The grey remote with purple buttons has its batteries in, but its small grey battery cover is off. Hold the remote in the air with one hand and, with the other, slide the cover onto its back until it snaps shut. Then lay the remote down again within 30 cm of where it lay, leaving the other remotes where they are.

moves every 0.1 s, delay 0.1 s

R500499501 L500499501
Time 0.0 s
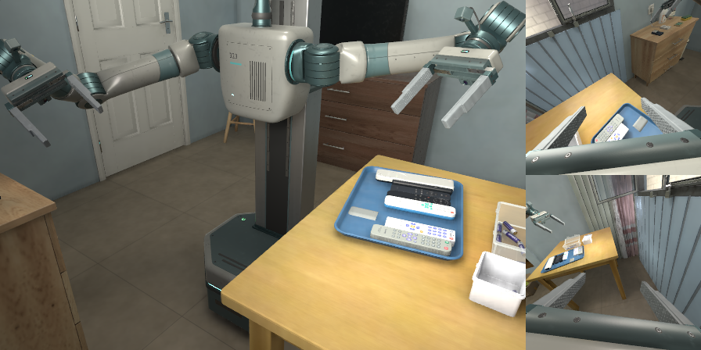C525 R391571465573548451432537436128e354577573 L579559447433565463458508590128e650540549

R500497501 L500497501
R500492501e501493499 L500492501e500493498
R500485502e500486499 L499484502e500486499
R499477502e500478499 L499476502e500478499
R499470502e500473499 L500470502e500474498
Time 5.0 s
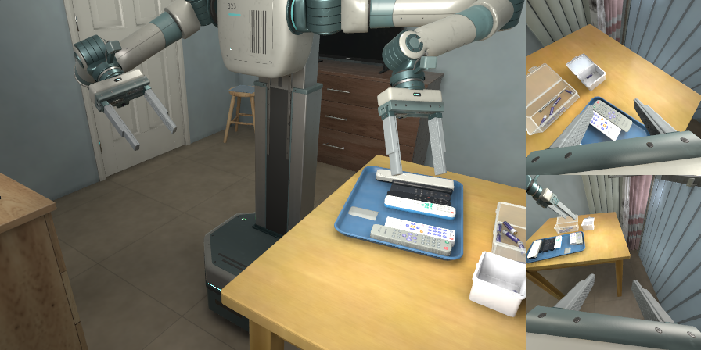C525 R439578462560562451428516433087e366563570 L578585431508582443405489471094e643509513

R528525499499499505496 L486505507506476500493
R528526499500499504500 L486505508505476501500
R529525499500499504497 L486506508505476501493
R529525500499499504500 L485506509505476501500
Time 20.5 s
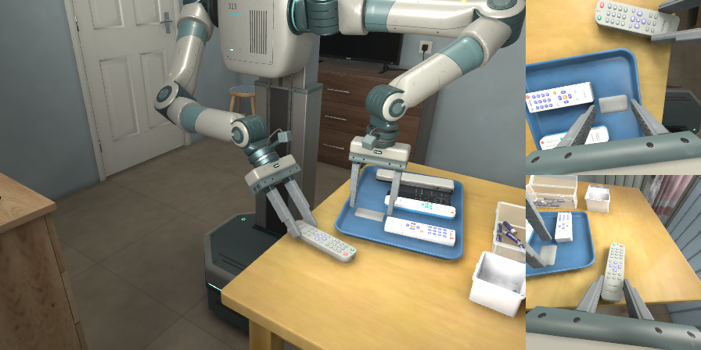C525 R523624438549572450429500430045e434577536 L566624461500600500410500544080e633515494

L499509502500500500500
L499505502
L499502501
hold
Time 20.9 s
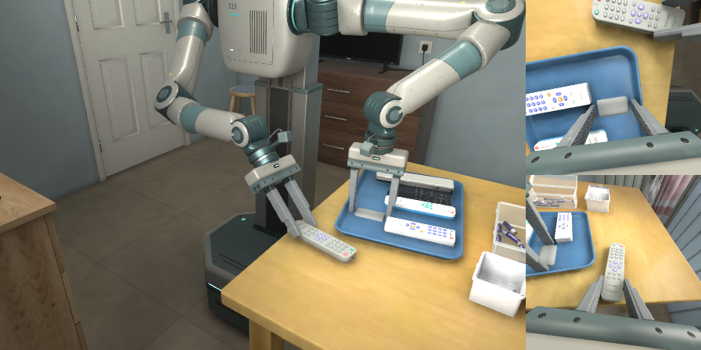C525 R523624438549572450429500430045e434577536 L565627461500600500410500544080e632516492

hold
R500495501 L500500501500500500497
R499490502
R497480503501500499500 L500500501500500500497
R493473505502500497500
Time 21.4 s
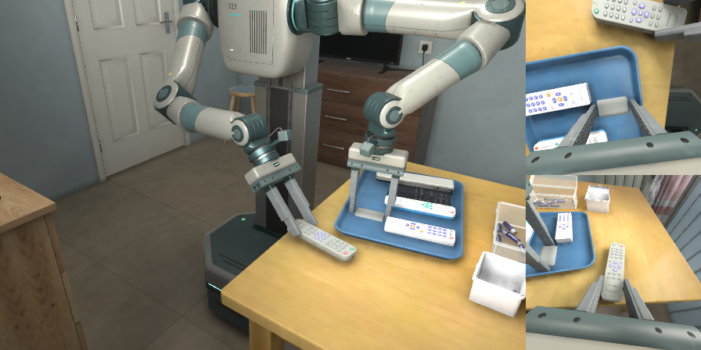C525 R523623439549572450429500430045e434577536 L565627461500600500410500544075e632516492

R484470509506501493500 L500500501500500500497
R474470513510502489500
R464472517513503486500 L500500501500500500497
R459473520515503484500
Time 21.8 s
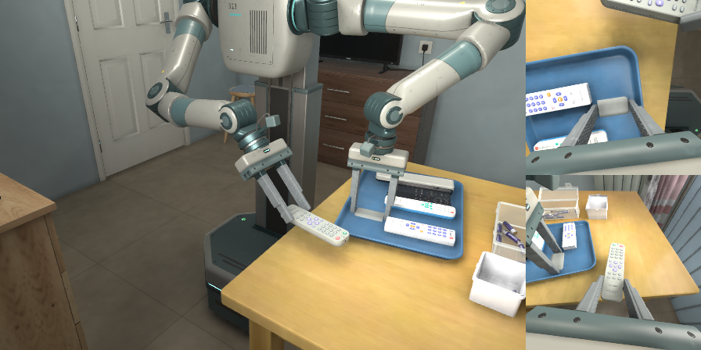C525 R517614441553571455428510431045e428575536 L565627461500600500410500544070e632516492

R457475521516503483500 L500500502500500500497
R457475521517503482500
R459476520517503482500
R460477520517503482500 L500499502
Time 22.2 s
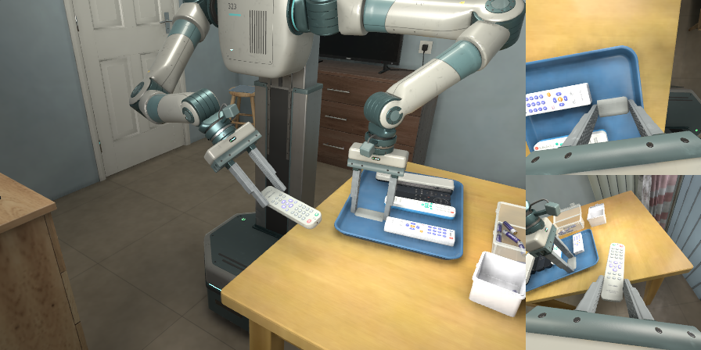C525 R504606447565568465430536438045e415575540 L565627461500600500410500544069e632516492

R461478520516504481500 L500497502
R462479520516504481500 L500494501
R462479519516504481500 L499486501
R463480519516504481500e484509517 L499479501
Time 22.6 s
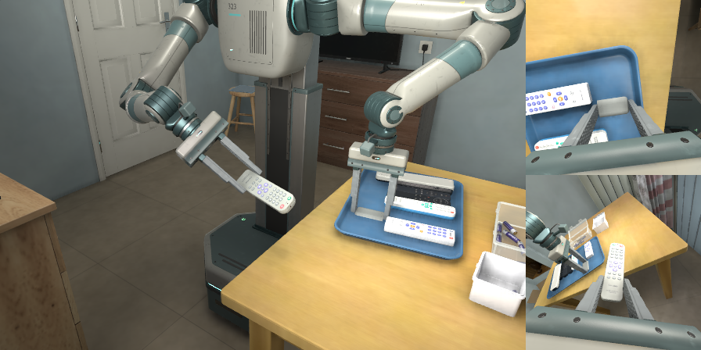C525 R491600453577559474437560450045e405577546 L565626461500600500410500544069e632516492

R465481518516504481500 L499475501
R467482518515504481500 L500476502
R467483517515504481500 L500481501
R468483517515504481500 L500488502
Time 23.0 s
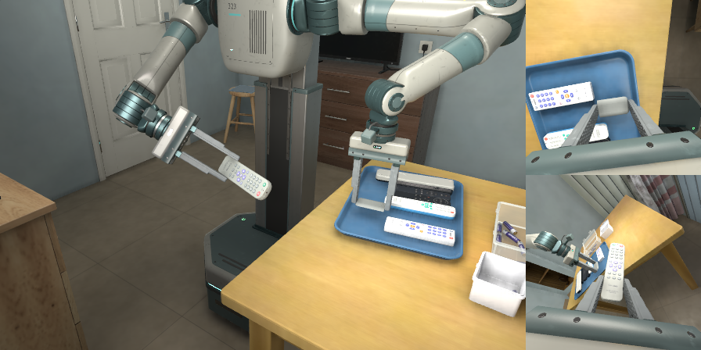C525 R479594459587546480450580466045e399580552 L565619461500600500410500544069e634514495

R468484516515504481500
R470484517515504480500
R471485516514504480500
R473486516514505480500
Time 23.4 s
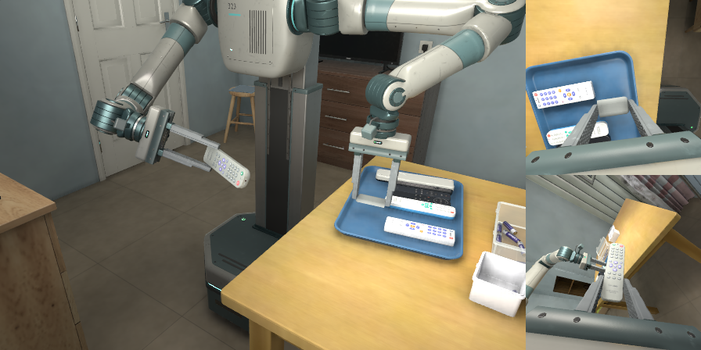C525 R469589463594529482468593483045e395583558 L565617462500600500410500544069e634514496

R474487515514505480500 L500499501
R475487515514505480500
R476487515513504480500 L498498501
R477488514513505480500 L494496503500501500500
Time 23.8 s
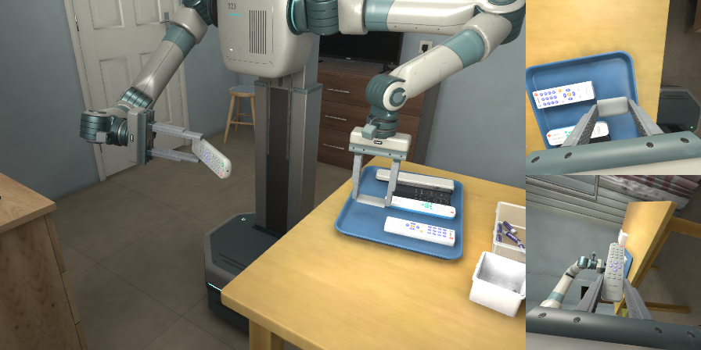C525 R461585468597511480489599500045e393588565 L565617461500600500410500544069e634514496

R479489514513505480500 L482490506500504501500
R480489513513505479500 L469483510500506501500
R481490513513505479500 L455475513501509501500
R481490513512505479500e511520523 L446470516502511501500
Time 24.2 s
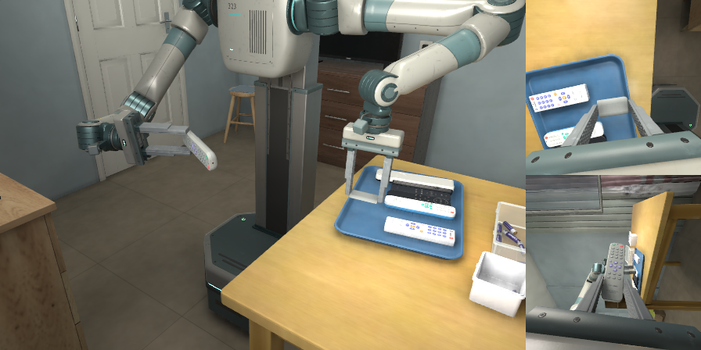C525 R454581472596493475511598515045e393593573 L559614463500600500412499548069e633514494

R483491512512505479500 L440468518502512501500
R484491511512505479500 L438467519502512501500
R486492511512505478500 L438466519502512502500
R487492511511505478500 L438466519502512502500e454505455
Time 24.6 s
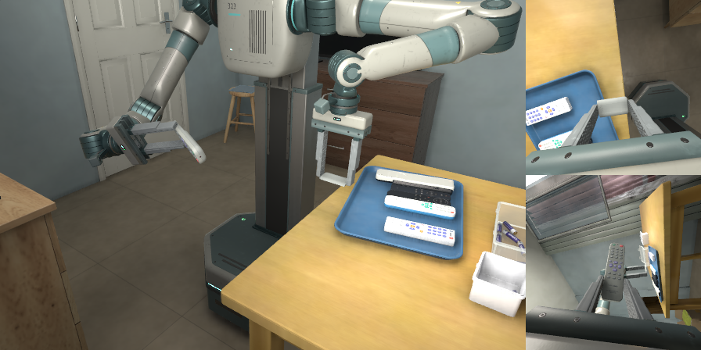C525 R448579475591475467534590527045e396600581 L540604468499600502419497559069e624517482

R488493511511506478500 L438466518502513502500e447500454
R488493510511506479500 L438466518502513502500
R490493510511506479500 L438466518501513502500
R491494509511506479500 L438467519502512502500
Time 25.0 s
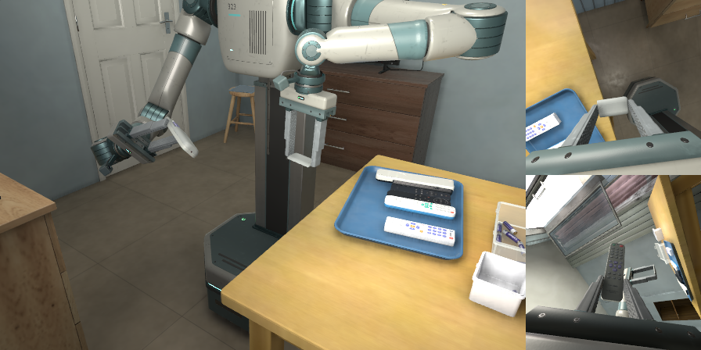C525 R444577478581460457556575536045e402607590 L520593473497600505428495570069e608518468

R493494509510506478500 L438467520502512502500
R494495508510506478500 L438467519502512501500
R495495508510506478500e520512517 L438466519502512501500e428485471
R495495507510506478500e534515525 L438466519501512502500e427483476
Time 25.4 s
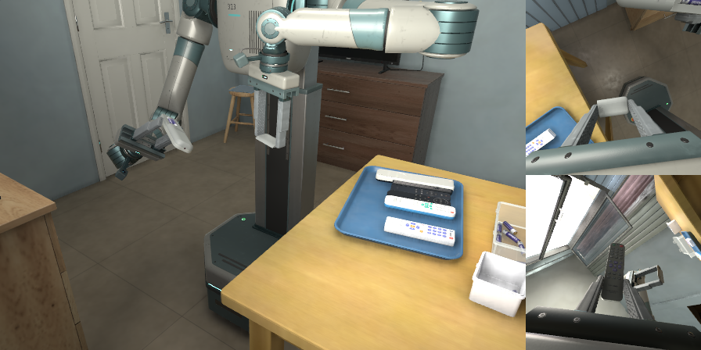C525 R442575480566448446574554539045e409613600 L500583479496600507439492579069e587516455

R497496507510506478500 L437466519502512502500e428480481
R498497506510506478500 L438467519502513502500
R500497505509507478500 L438466518502513502500
R500497504509507478500 L438467518501512502500
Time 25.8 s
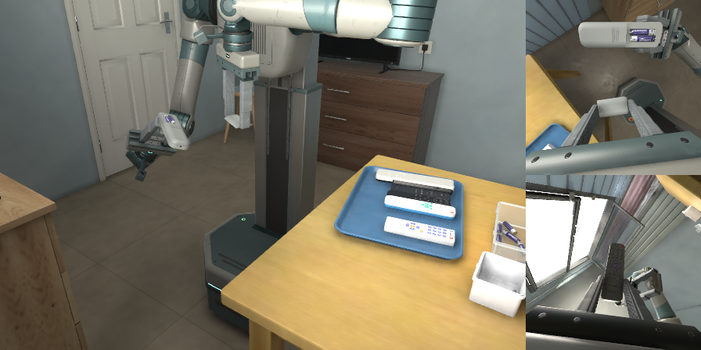C525 R441574482549441435587530539045e420618609 L479572484496599510450489586069e564510448

R501497505508506479500 L439467518501512502500
R500498505507505482500 L443469518501511502500
R500498504504503487500 L454475515501509502500
R500499502503502492500 L467482511501507501500
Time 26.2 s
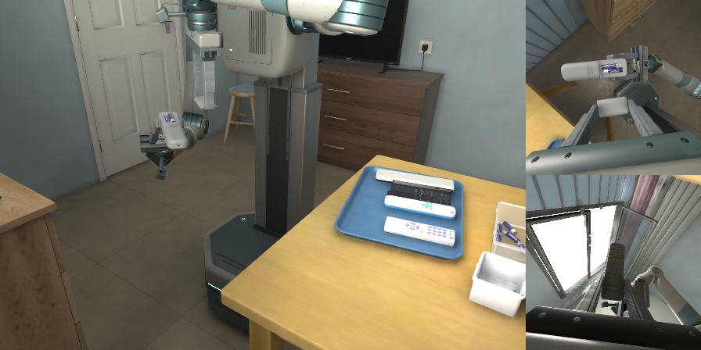C525 R441574483530439427594505534045e432621616 L460562490496599512463487592069e541504446

L481489507
hold
L498498502500500501500
L500499501
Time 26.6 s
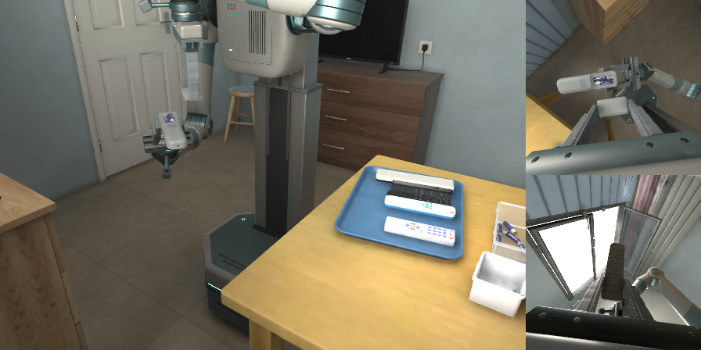C525 R441574483526439425594500533045e436621617 L453558492496599513467487593069e532502447

hold
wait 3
L501500501
hold
hold
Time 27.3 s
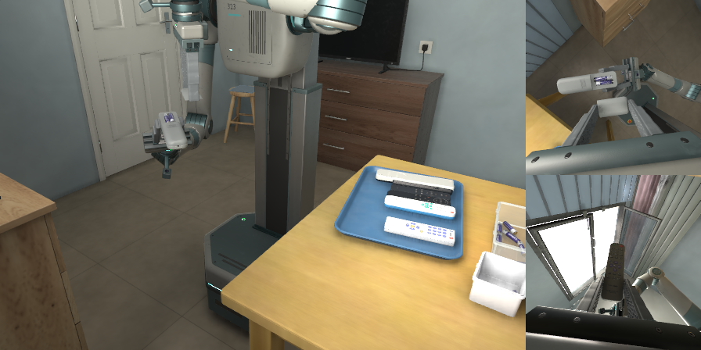C525 R441574483526439425594500533045e436621617 L454559492495599513467486593069e532502447

hold
hold
L493500500
L485502497
L473506493
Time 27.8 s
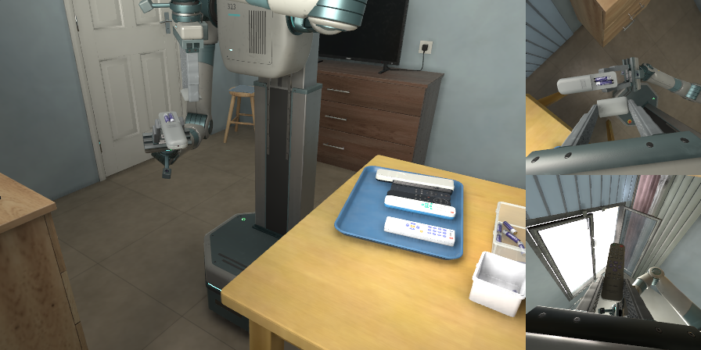C525 R441574483526439425594500533045e436621617 L453559491495599513467486593069e532502447

L465511490
L465516491
L472520493e479510503
L483518497
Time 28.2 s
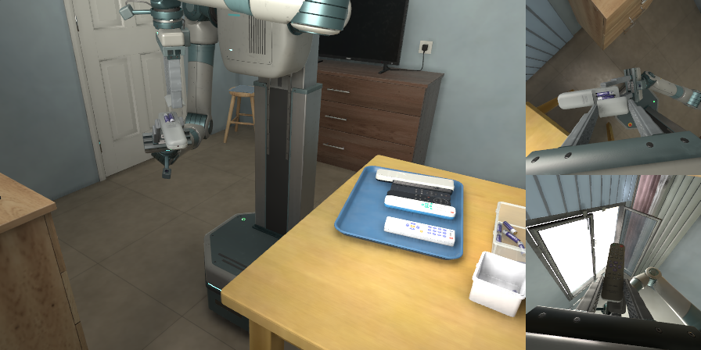C525 R441574483526439425594500533045e436621617 L442563488496599513467486593069e524505448

L491513499
L496507500
hold
L500501501
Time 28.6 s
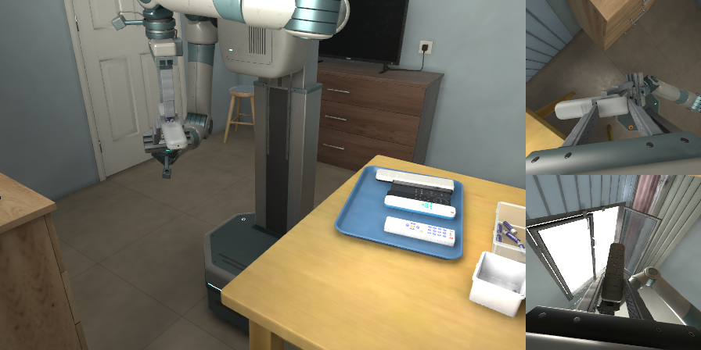C525 R441574483526439425594500533045e436621617 L439567487496599513467486593069e521507448

hold
hold
L500500501
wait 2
L500500501499500500500
L501502500498500500500
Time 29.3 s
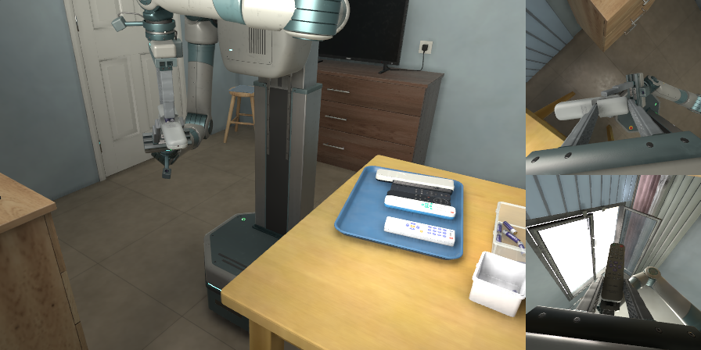C525 R441574483526439425594500533045e436621617 L439568487495599513467486593069e521507448

L501504499497500499500
L502506497495500498500
L502506496
L502505496496500499500
